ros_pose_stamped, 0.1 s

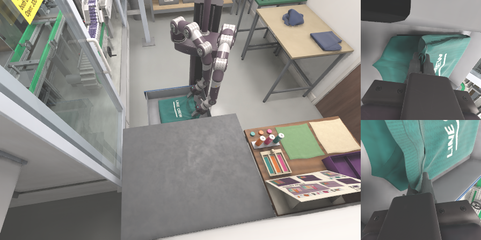R 339 -23 65, 27 -55 -79, 34 -71 62, 9. L 527 61 65, 27 -56 -78, 34 -71 62, 9. Base. Camera 1328 173 1302, -50 -14 -85, -26 97 -1
right_pose: {position: {x: 0.3392, y: -0.0235, z: 0.0650}, orientation: {x: 0.922, y: 0.211, z: 0.072, w: 0.317}}
right_gripper: {position: 0.0089}
left_pose: {position: {x: 0.5266, y: 0.0607, z: 0.0648}, orientation: {x: 0.921, y: 0.209, z: 0.076, w: 0.320}}
left_gripper: {position: 0.0091}
base: {forward: 0.0000, left: 0.0000, turn_left: 0.000}

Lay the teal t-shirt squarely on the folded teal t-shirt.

right_pose: {position: {x: 0.3388, y: -0.0234, z: 0.0643}, orientation: {x: 0.922, y: 0.211, z: 0.071, w: 0.316}}
right_gripper: {position: 0.0050}
left_pose: {position: {x: 0.5267, y: 0.0616, z: 0.0639}, orientation: {x: 0.923, y: 0.210, z: 0.074, w: 0.314}}
left_gripper: {position: 0.0050}
